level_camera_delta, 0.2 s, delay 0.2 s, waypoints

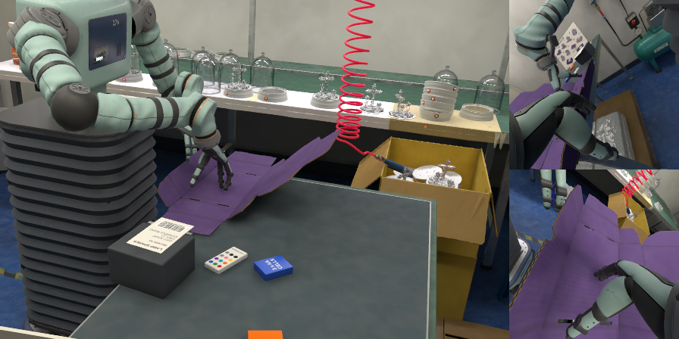R -94 557 1207, -23 95 -21, 72 32 62, 81, tips 13 -11 103, 18 89 104, 3 91 105. L -165 554 1408, 2 99 -11, -20 11 97, 71, tips 13 2 105, 18 -80 105, 2 -83 105. Base. Camera 1416, 2 39 92, 100 -4 0

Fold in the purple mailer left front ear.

R497506499499500502500t500500500i500500499m501499502 L497505505500500500499t500499500i500500500m502503500 B500500500
